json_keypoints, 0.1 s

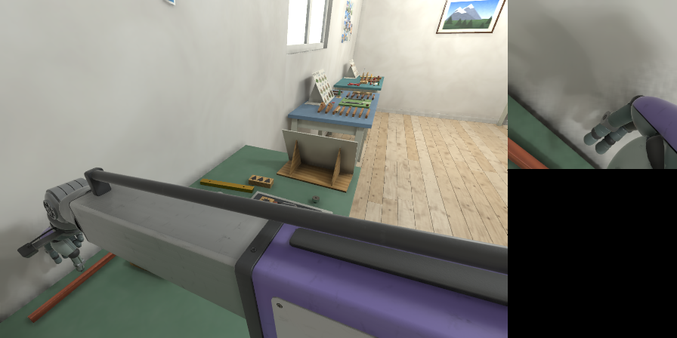R 861 -301 76, -1 0 -100, 96 -29 -1, 54, tips 15 12 122, 24 81 123, 6 82 123, -9 32 78, -18 32 70. Base. Camera 371 29 536, 12 -87 -48, -99 -14 -1
{"arm": {"points": [861.8, -300.8, 196.5, 825.1, -290.4, 76.7, 896.3, -312.3, 76.2], "thumb": [15.3, 12.5, 122.4], "index": [24.2, 81.5, 123.0], "middle": [6.4, 82.4, 123.4], "ring": [-8.5, 31.6, 78.1], "little": [-18.1, 32.1, 70.1]}, "base": [0.0, 0.0, 0.000]}

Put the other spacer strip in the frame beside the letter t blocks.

{"arm": {"points": [869.7, -296.0, 186.5, 833.9, -284.9, 66.6, 905.2, -306.9, 66.5], "thumb": [15.3, 11.9, 122.4], "index": [24.1, 81.7, 123.0], "middle": [6.4, 82.5, 123.4], "ring": [-8.5, 31.4, 77.6], "little": [-17.5, 31.9, 69.9]}, "base": [0.1, 0.1, 0.000]}
